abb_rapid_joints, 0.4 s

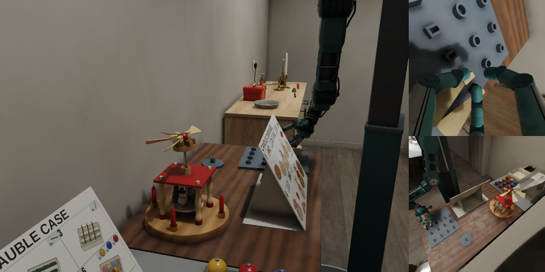R joints 75 13 65 21 -108 -43, 298 -267 68, 71 12 -69, 54 -73 42, 25, tips 0 -21 153, 18 11 153, -18 10 153. Torso joints 797. Base. Camera -150 1357 612, 45 -84 -29, -88 -47 -1
MoveAbsJ [75.1,12.9,65.1,20.9,-108.4,-42.6], vmax, fine, tool0;
g_MoveTo 25.1;
Set_thumb [0.0,-20.5,152.7];
Set_index [18.3,10.6,153.1];
Set_middle [-18.1,10.4,152.7];
Set_torso [797.1];
Set_base [0.0,0.0,0.0];

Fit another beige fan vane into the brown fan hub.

MoveAbsJ [75.2,14.4,58.2,20.7,-103.6,-44.1], vmax, fine, tool0;
Set_thumb [0.0,-20.6,152.7];
Set_index [18.6,10.0,153.1];
Set_middle [-18.4,10.8,152.7];
